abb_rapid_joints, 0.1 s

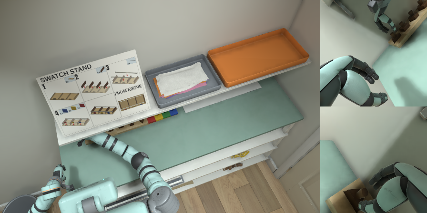R joints 70 7 -28 71 43 -92 57, 658 35 81, 9 2 -100, 96 27 9, 36, tips 13 15 105, 18 63 106, 3 63 105. L joints 31 43 -18 144 63 -122 88, 450 192 106, 21 -1 -98, -97 8 -21, 29, tips 13 -18 104, 17 -60 105, 4 -60 105. Torso joints 173. Base. Camera -145 -182 1449, 51 -14 -85, -33 -94 -4
T_ROB_R: MoveAbsJ [70.3,7.5,-28.4,70.8,42.7,-91.8,57.4], vmax, fine, tool0;
T_ROB_R: g_MoveTo 35.6;
T_ROB_R: Set_thumb [13.0,15.1,104.9];
T_ROB_R: Set_index [17.8,63.2,105.5];
T_ROB_R: Set_middle [3.3,63.4,105.4];
T_ROB_L: MoveAbsJ [31.4,43.3,-17.7,144.1,63.1,-121.7,87.9], vmax, fine, tool0;
T_ROB_L: g_MoveTo 29.2;
T_ROB_L: Set_thumb [12.7,-18.3,104.2];
T_ROB_L: Set_index [17.3,-59.6,105.1];
T_ROB_L: Set_middle [3.8,-60.5,105.3];
Set_torso [173.1];
Set_base [0.0,0.0,0.0];

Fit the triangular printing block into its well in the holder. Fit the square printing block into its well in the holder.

T_ROB_R: MoveAbsJ [66.1,9.1,-27.8,80.3,43.5,-97.8,61.0], vmax, fine, tool0;
T_ROB_R: g_MoveTo 35.9;
T_ROB_R: Set_thumb [13.1,14.6,104.9];
T_ROB_R: Set_index [17.8,64.0,105.7];
T_ROB_L: MoveAbsJ [31.3,43.3,-17.7,144.0,63.0,-121.7,87.9], vmax, fine, tool0;
T_ROB_L: Set_thumb [12.5,-18.3,104.2];
T_ROB_L: Set_middle [3.8,-60.8,105.2];
Set_base [0.0,0.2,0.0];
